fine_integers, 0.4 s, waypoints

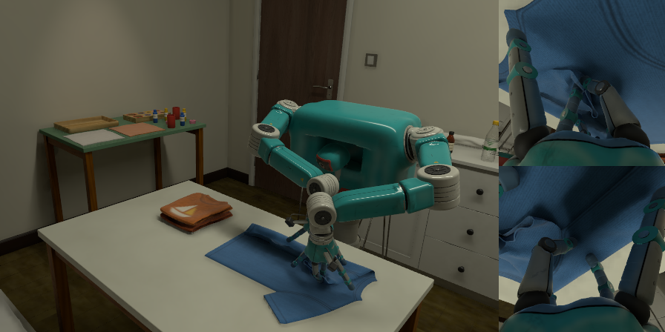R 408 121 23, 2 0 -100, -100 -7 -2, 21, tips 0 -18 123, 95 0 110, 0 17 123, -90 0 114. L 500 197 26, -17 0 -98, 98 10 -17, 0, tips 0 6 125, 86 0 117, 0 -5 128, -85 0 118. Base. Camera 1326 646 655, -71 -62 -33, -66 75 3
40814,12127,2280,-22844,21396,-215,2135,0,-1772,12320,9499,0,10971,0,1704,12293,-9018,0,11368,49960,19744,2603,-20176,-22328,1783,0,0,644,12547,8552,0,11718,0,-545,12755,-8498,0,11756,0,0,0

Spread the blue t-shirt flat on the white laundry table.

40774,12165,2000,-22770,21527,-259,2131,0,-1741,12273,9673,0,10882,0,1736,12307,-9353,0,11062,49965,19741,2606,-20175,-22329,1783,26,0,-1336,11359,8534,0,11763,0,2490,10880,-8493,0,11770,-18,1,-1
